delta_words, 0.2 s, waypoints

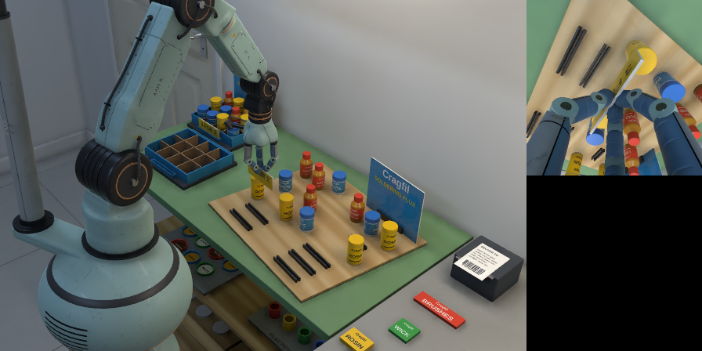R -9 924 1435, 1 100 1, 80 -1 60, 0, tips 0 -9 147, 6 5 146, -6 5 146. Base. Camera 1064, 0 55 83, 100 0 0

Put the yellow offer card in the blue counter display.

R left 45 away 28 ccw 1 close 1t500513492i491489493m510489492 B500500500
